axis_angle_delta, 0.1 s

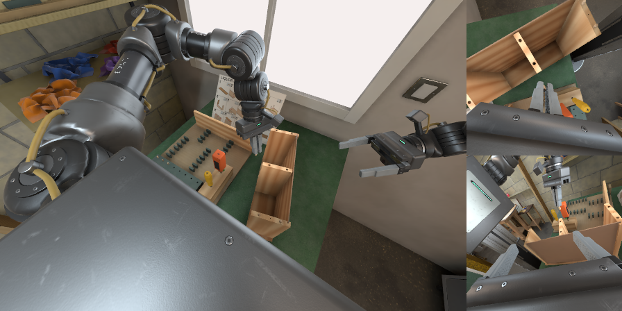R 502 -105 396, -54 77 -34, 84 47 -27, 110. L 426 153 327, -15 -30 -94, -89 46 0, 6. Base. Head 34 55. Camera 110 40 761, 47 32 -82, 56 -83 0

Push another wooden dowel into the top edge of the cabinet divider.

left position: 0.2 -5.0 -1.0; rotation: 0.65 -0.36 -0.67 1.5; gripper: 0.0
base: 0.0 0.0 0.0
